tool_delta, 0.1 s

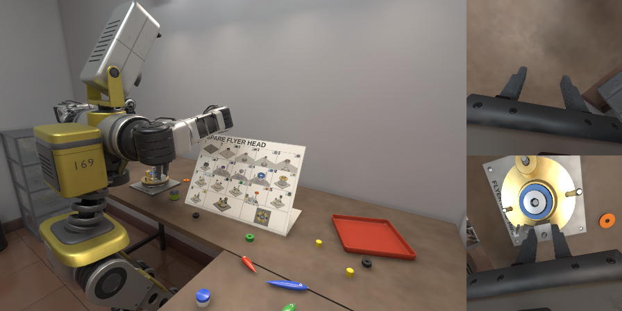R -316 386 994, -15 98 10, 57 0 82, 25. L -557 306 1283, 0 100 0, -98 0 18, 58. Base. Camera 453, 0 28 96, 100 -1 0

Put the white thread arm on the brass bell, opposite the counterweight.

R500500502500500499510 L500500500 B500500500
